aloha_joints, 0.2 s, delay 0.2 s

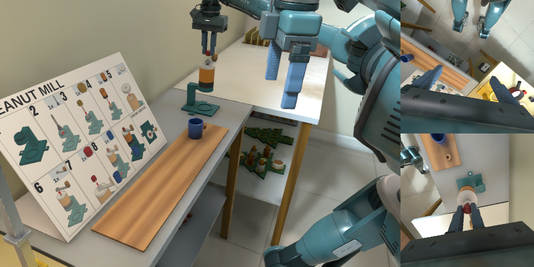R joints 86 77 -66 71 -98 109 -74, 415 -584 230, -1 -1 -100, 92 -40 -1, 18. L joints 122 16 -84 103 -56 96 -89, 318 -3 340, 0 0 -100, -1 100 0, 110. Torso joints 347. Base. Camera 460 464 523, -3 -86 -52, -100 0 5
[2.133, 0.276, -1.471, 1.803, -0.983, 1.676, -1.546, 1.00, 1.500, 1.348, -1.152, 1.247, -1.710, 1.906, -1.290, 0.16, 0.347, 0.000, 0.000, 0.000]

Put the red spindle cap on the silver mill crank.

[2.133, 0.276, -1.471, 1.803, -0.983, 1.676, -1.546, 1.00, 1.477, 1.358, -1.158, 1.257, -1.701, 1.879, -1.287, 0.00, 0.347, 0.000, 0.000, 0.000]
